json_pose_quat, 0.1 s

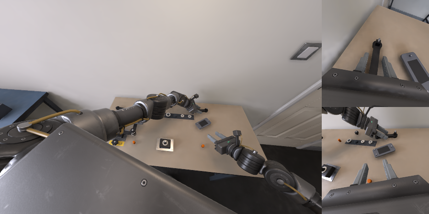R 485 -135 111, 60 56 -57, 69 -73 1, 43. L 717 -29 17, 39 -71 -59, -88 -48 0, 39. Head 25 52. Camera 119 31 704, 56 27 -78, 43 -90 0
{"right": {"position": [0.485, -0.135, 0.111], "rotation": [0.167, -0.824, -0.330, -0.430], "gripper": 0.043}, "left": {"position": [0.717, -0.029, 0.017], "rotation": [0.231, 0.766, -0.456, 0.389], "gripper": 0.039}, "head": [0.440, 0.900]}

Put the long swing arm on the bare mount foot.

{"left": {"position": [0.716, -0.029, 0.017], "rotation": [0.231, 0.767, -0.456, 0.389], "gripper": 0.011}}
